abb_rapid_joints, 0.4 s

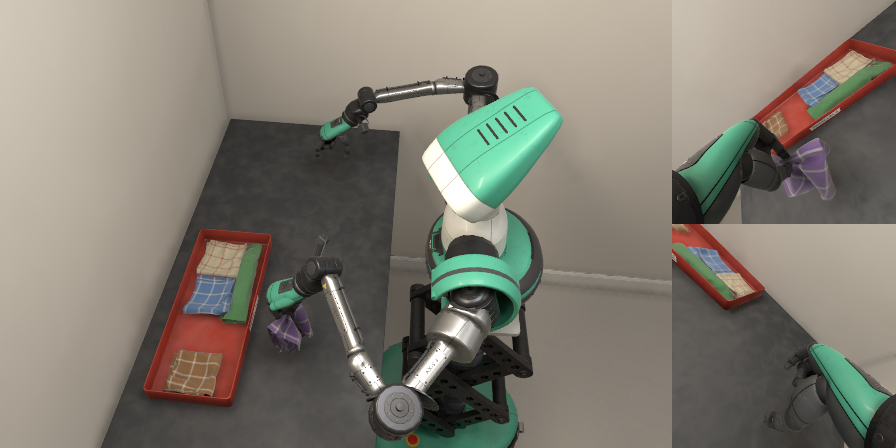R joints 57 107 -56 118 95 -46 5, 420 -423 1020, 0 1 -100, 98 17 0, 47, tips 15 4 124, 15 89 125, 6 43 74, -10 40 66, -21 39 59. L joints 76 63 -61 128 60 -87 60, 456 186 1045, -4 0 -100, -100 0 4, 0, tips 13 -40 123, 16 -55 124, 7 -45 63, -10 -43 56, -22 -42 51. Torso joints 279. Base. Camera 240 970 2229, 8 -67 -74, -99 -12 0
T_ROB_R: MoveAbsJ [57.4,107.0,-56.0,118.3,95.2,-46.1,5.4], vmax, fine, tool0;
T_ROB_R: g_MoveTo 46.6;
T_ROB_R: Set_thumb [15.1,4.5,124.4];
T_ROB_R: Set_index [14.8,88.9,125.3];
T_ROB_R: Set_middle [6.5,43.3,74.4];
T_ROB_R: Set_ring [-9.8,40.1,66.1];
T_ROB_R: Set_little [-21.1,39.2,59.3];
T_ROB_L: MoveAbsJ [76.2,62.9,-61.4,127.8,60.0,-87.4,59.7], vmax, fine, tool0;
T_ROB_L: g_MoveTo 0.0;
T_ROB_L: Set_thumb [13.5,-40.2,122.7];
T_ROB_L: Set_index [16.3,-55.4,124.1];
T_ROB_L: Set_middle [6.8,-45.2,63.1];
T_ROB_L: Set_ring [-9.9,-42.7,56.0];
T_ROB_L: Set_little [-21.8,-41.9,50.9];
Set_torso [279.3];
Set_base [0.0,0.0,0.0];

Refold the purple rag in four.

T_ROB_R: MoveAbsJ [57.4,106.7,-55.9,118.1,95.1,-46.2,5.5], vmax, fine, tool0;
T_ROB_R: g_MoveTo 46.9;
T_ROB_R: Set_thumb [15.1,4.7,124.3];
T_ROB_R: Set_index [14.8,89.1,125.2];
T_ROB_R: Set_middle [6.4,42.9,73.6];
T_ROB_R: Set_ring [-9.9,40.1,65.6];
T_ROB_R: Set_little [-20.9,39.2,59.3];
T_ROB_L: MoveAbsJ [77.2,55.7,-62.8,126.1,57.2,-91.1,63.2], vmax, fine, tool0;
T_ROB_L: Set_thumb [16.4,-49.2,119.7];
T_ROB_L: Set_index [17.9,-45.2,120.1];
T_ROB_L: Set_middle [6.8,-45.1,63.5];
T_ROB_L: Set_ring [-10.0,-42.8,55.8];
T_ROB_L: Set_little [-21.4,-42.0,51.0];
Set_base [-2.1,30.6,0.1];
